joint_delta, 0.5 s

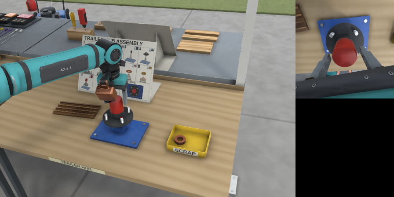R joints 21 -1 100 0 81 147, 603 -212 173, 0 0 -100, 20 -98 0, 74. Base. Camera -200 -740 863, 73 35 -59, 39 -92 -6

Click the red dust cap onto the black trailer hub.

R500499450500551500500
